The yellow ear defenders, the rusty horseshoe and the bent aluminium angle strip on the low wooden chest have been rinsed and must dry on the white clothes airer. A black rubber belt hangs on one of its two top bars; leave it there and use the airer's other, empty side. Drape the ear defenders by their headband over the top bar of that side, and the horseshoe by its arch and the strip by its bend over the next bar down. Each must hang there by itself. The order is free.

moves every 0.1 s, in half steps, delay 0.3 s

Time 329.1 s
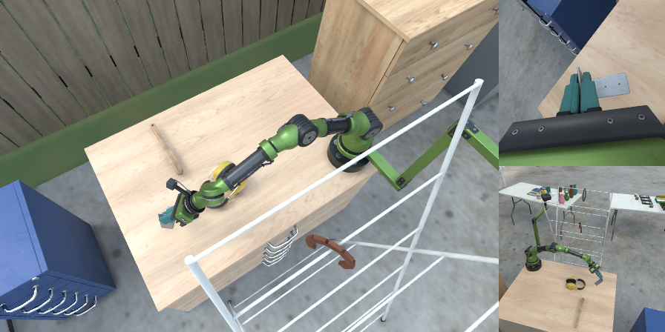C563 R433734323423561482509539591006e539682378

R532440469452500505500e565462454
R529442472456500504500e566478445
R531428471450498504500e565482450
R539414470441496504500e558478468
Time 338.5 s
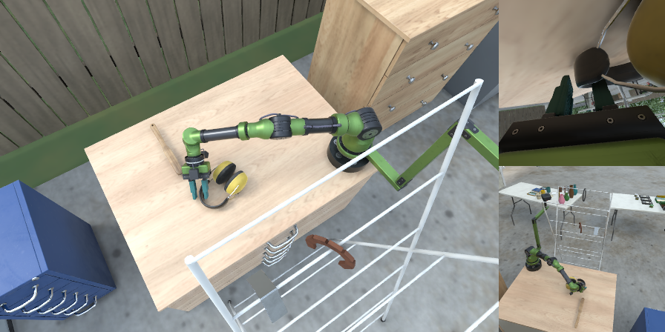C563 R455768356511570430599488503024e524708394

hold
hold
R500490500
R500480500
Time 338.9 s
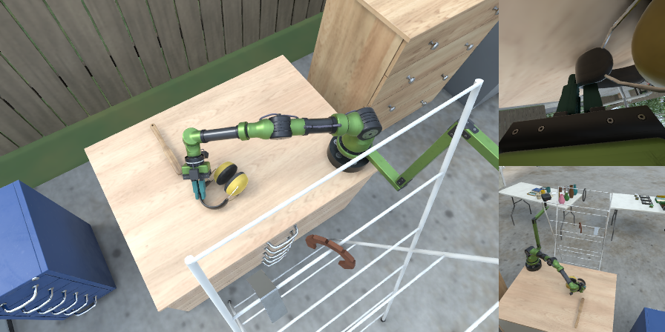C563 R455768356510570429599488503012e524708394

R503460501
R503438501
R500422500
R500420500501500497500
R501434502
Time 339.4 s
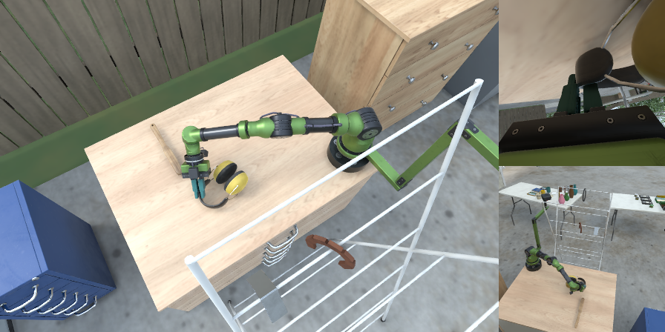C563 R455762356510570429599488503012e525703394

R503456501
R502480499
hold
hold
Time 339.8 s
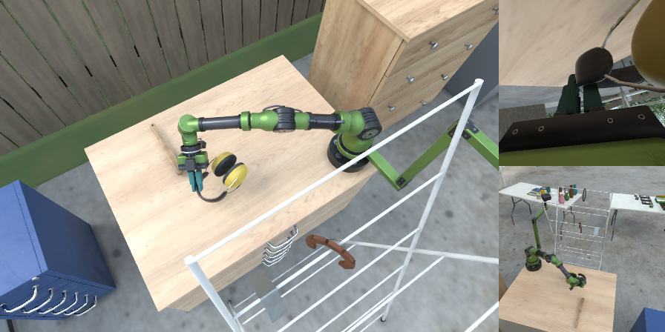C563 R455747356510570430599488502012e526698396

R504484494496502502500
R507464486491504504500
R512436477483508507500
R514416472478512510500
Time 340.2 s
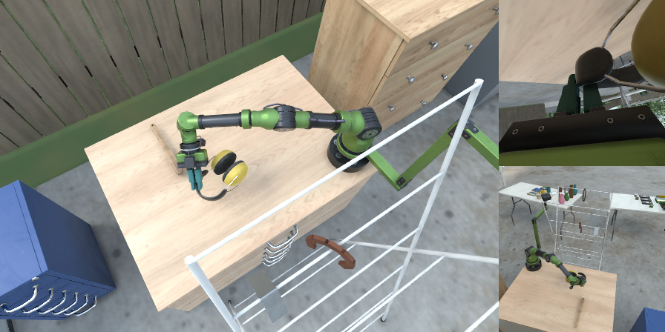C563 R455746356510570430599488503012e526698396

R517396464472514512500
R519384463470514515500
R519378468468514516500e558424492
R518376471468514516500
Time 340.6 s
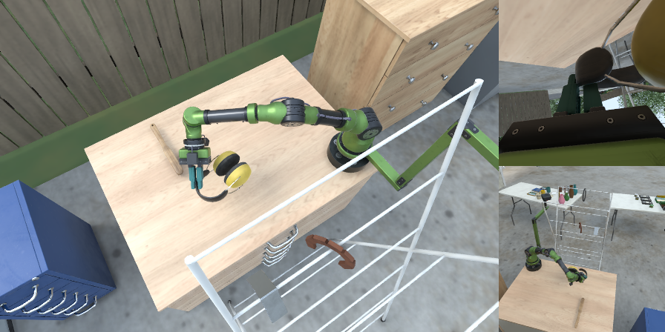C563 R457731350499559420600496496012e535679392

R516376476470516515500
R513376479470516515500
R514376483470516515500
R514374487470516515500
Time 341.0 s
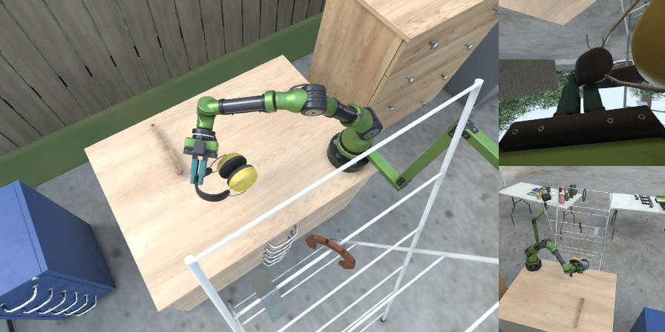C563 R461704343483537409599507484012e548664391

R513372490471516515500
R514372492472516516500
R514372496472516516500
R514374498471516515500
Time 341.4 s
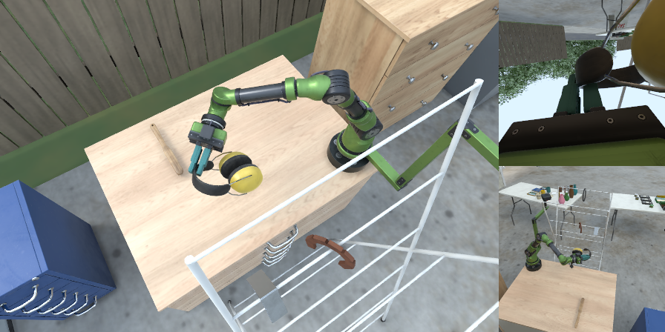C563 R463680340469516406595513471012e557656393

R515374500471516515500
R518374501470518515500
R519374503470518515500
R522374501470518515500
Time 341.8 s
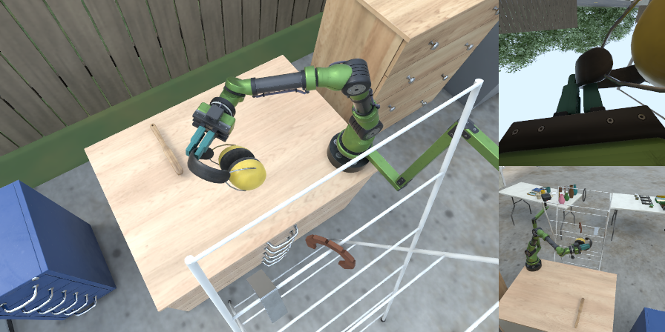C563 R467649339456489411588517455012e570649396

R527374501470520515500
R530378500470520515500
R535382496470520515500
R540388491469522518500
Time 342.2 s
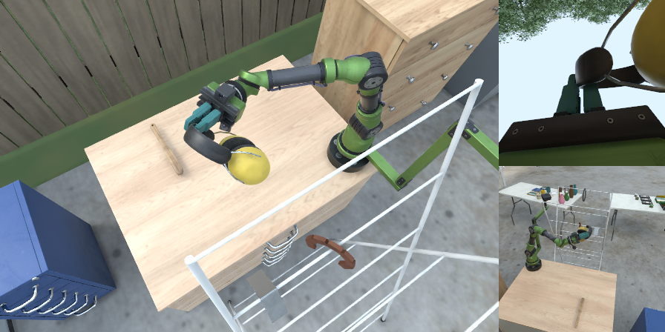C563 R471622339447464423578516439012e579646397

R549394487469522518500
R553404481470522515500
R556418478471520513500
R553434477472518512500
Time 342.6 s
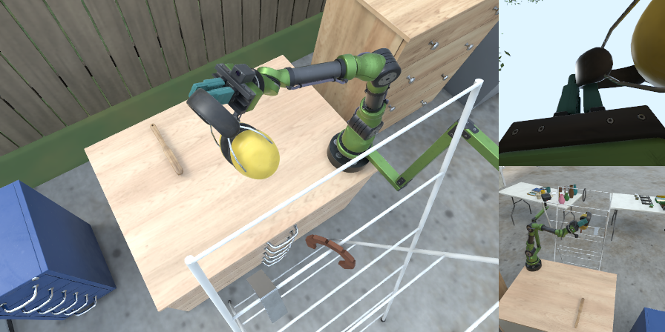C563 R478599338443444440567511426012e583645398

R542454482481514511500
R529472485488510507500
R515488494493506503500
hold
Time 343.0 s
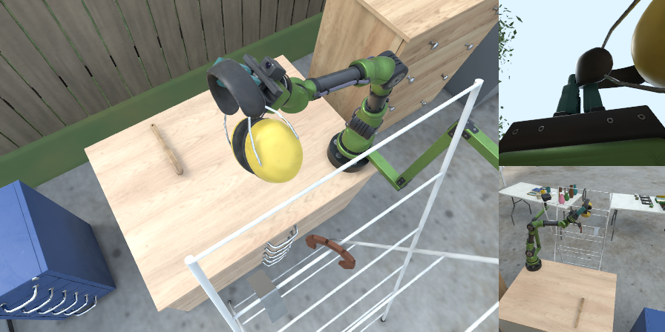C563 R491580333443426465553499415012e586645394

R498498501498500501500
R498498501
hold
R500500500497500499500
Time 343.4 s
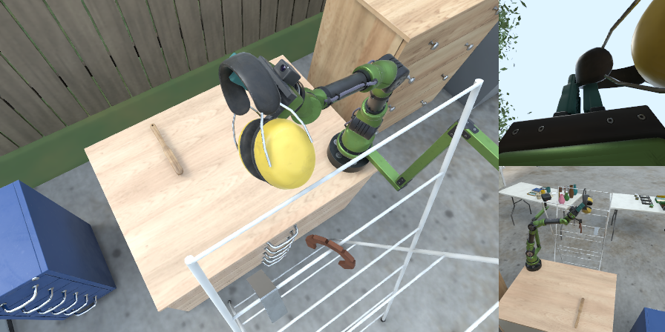C563 R493578332443424469550497413012e586645393

R501502497496500500500
R505506491
R510514483498500501500
R517520475501502502500
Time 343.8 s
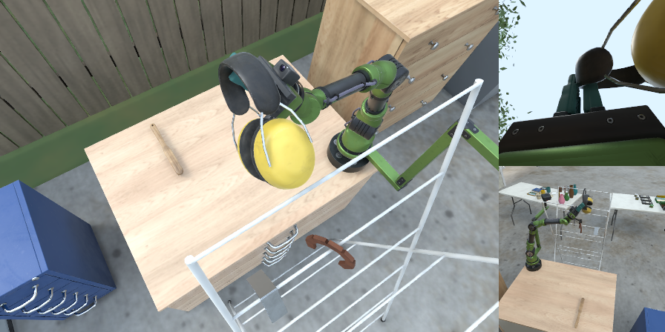C563 R493578332444423470550497414012e586645393

R523522464504502505500
R527522458509500507500e509500492
R531522452515498509500
R532520449518500512500
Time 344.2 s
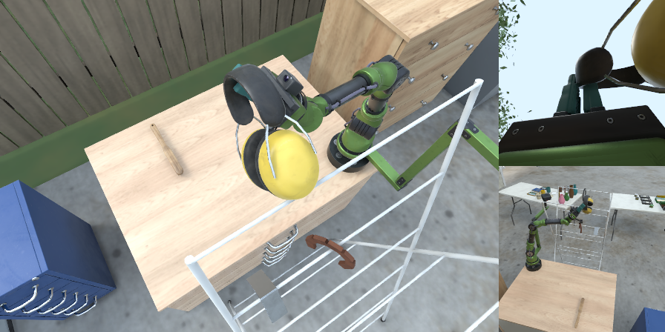C563 R496581328444423470550498413012e586645392

R532522449522500515500
R532526449525500517500
R532530453528500520500
R529536457531500521500
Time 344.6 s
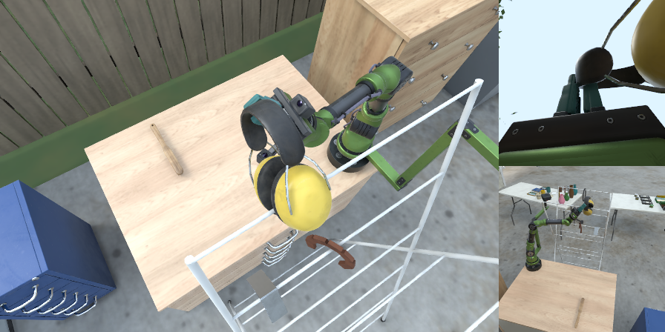C563 R503587316451423460549514414012e588645391

R523544464534500522500
R518548471536500523500
R511548480534500522500
R508542488528498520500
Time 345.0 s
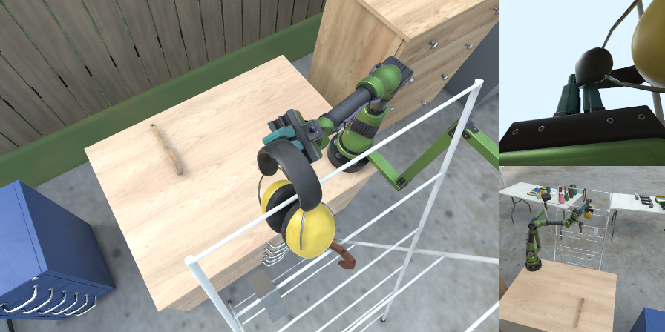C563 R510594306462428442545540420012e588645392

R505532491519498514500
R503522497509500507500
R501512497
R500508500501500502522
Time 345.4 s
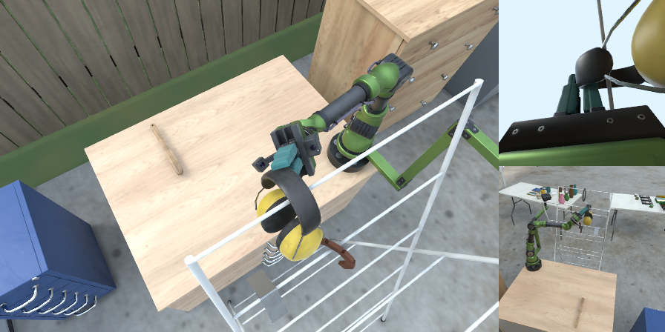C563 R512604302473439426537565433012e588644393

hold
hold
R499502498
hold
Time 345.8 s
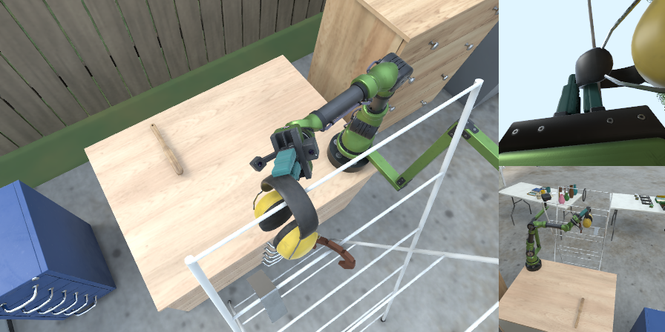C563 R513607302475440424535568435012e588644394

hold
hold
hold
hold
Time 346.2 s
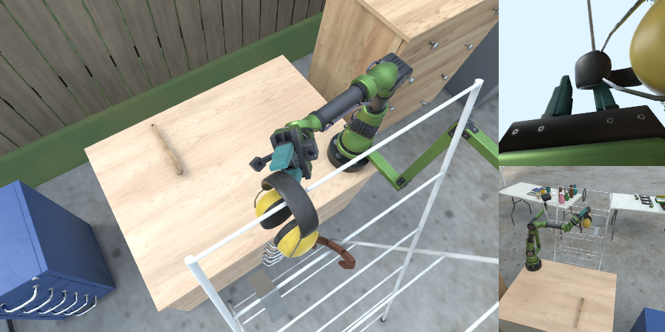C563 R512607302475440424535568435034e588644393

hold
hold
hold
hold
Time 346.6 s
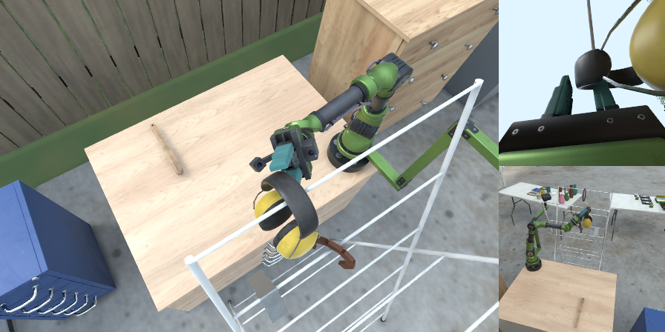C563 R512607302475440424535568435034e588644393

hold
hold
hold
hold
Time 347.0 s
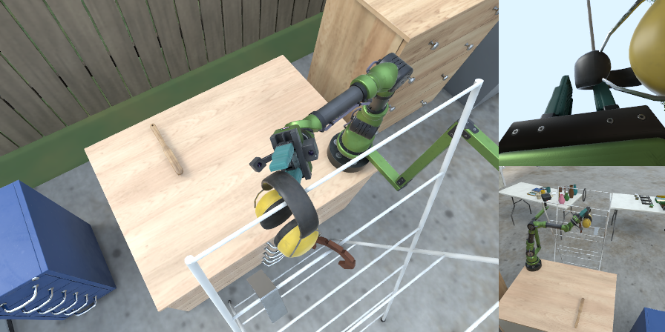C563 R512607302475440424535568435034e588644393

hold
hold
hold
hold
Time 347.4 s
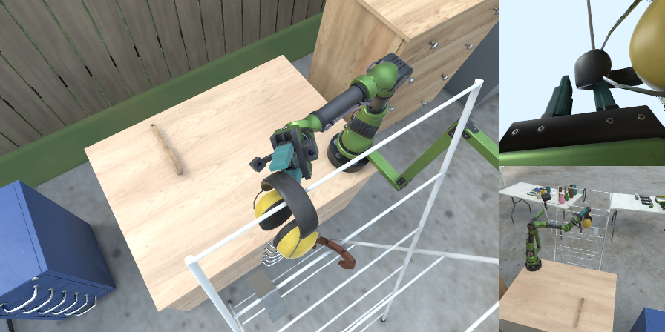C563 R512607302475440424535568435034e588644393

hold
hold
hold
hold
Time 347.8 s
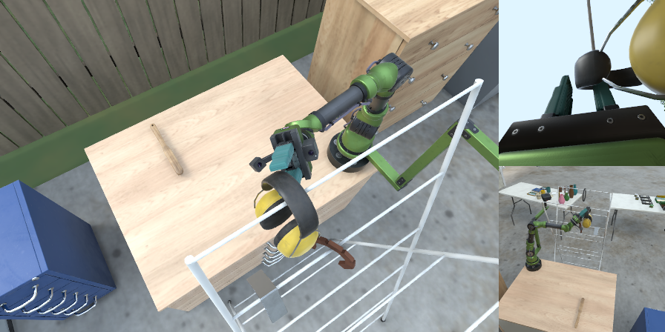C563 R512607302475440424535568435034e588644393

R506500504
R513500510
R521500519
R524504531
R519510548
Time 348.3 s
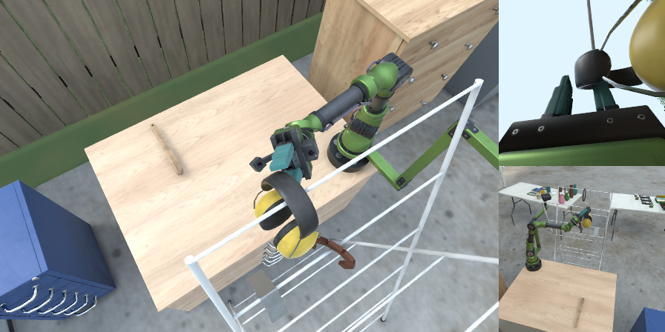C563 R513607302475440424535568435034e589644395

R510516563502500499540
R500526576500500500540
R496534580500500500540
R497536578500500500540
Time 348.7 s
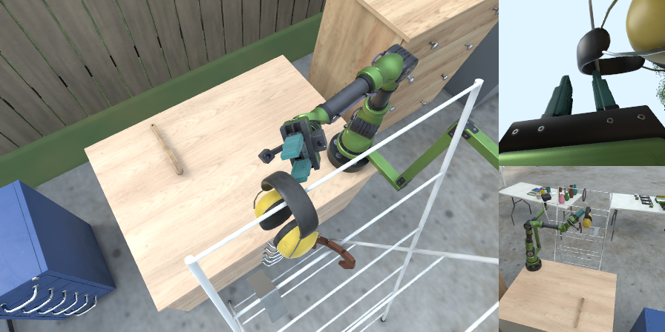C563 R518609311475440424535568435034e594643404

R497534569500500500540
R500526550500500500531
R500518530
R500508515
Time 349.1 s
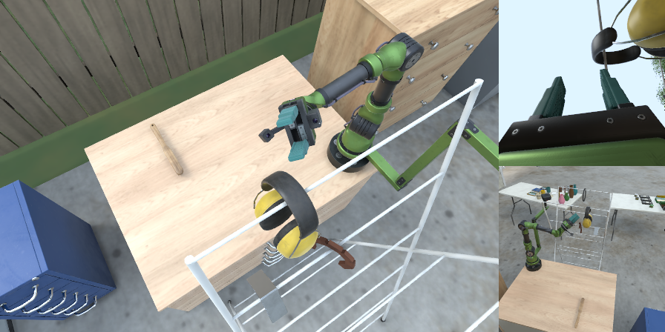C563 R517616328474440424535567435071e599642412

hold
hold
hold
hold
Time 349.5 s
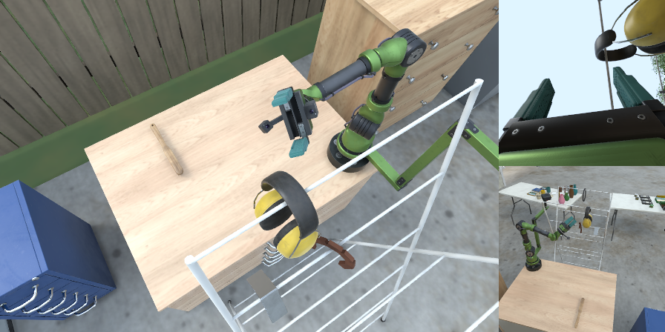C563 R517619334474441424535568435094e600643413

hold
hold
hold
hold
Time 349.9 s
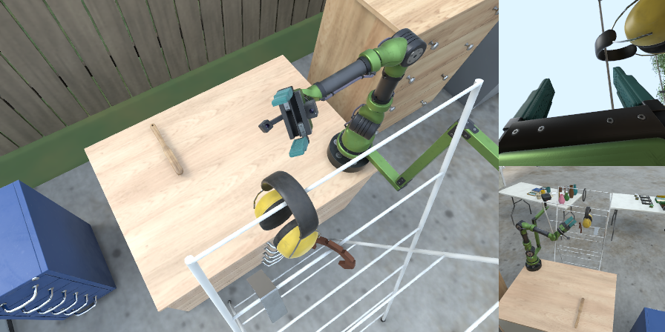C563 R517619334474441424535568435094e600643413

hold
hold
hold
hold
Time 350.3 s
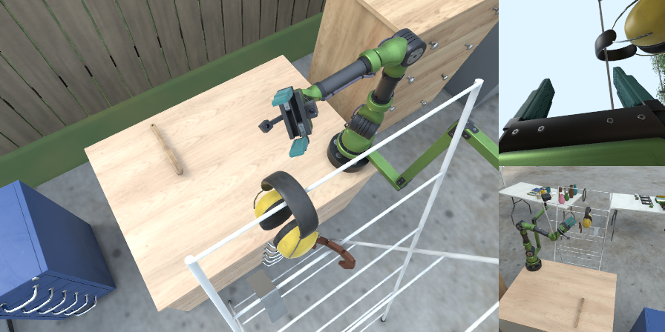C563 R517619334474441424535568435094e600643413

done
